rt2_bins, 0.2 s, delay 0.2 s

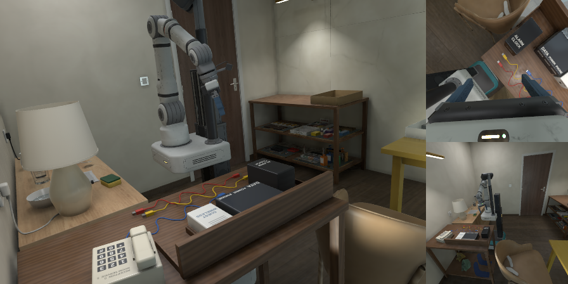R -5 376 289, -22 13 -97, 52 86 -1, 110. Base. Camera 594 1357 479, -47 -84 -27, -85 51 -11

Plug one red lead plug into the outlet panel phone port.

0 128 128 120 128 128 128 0 128 128 128
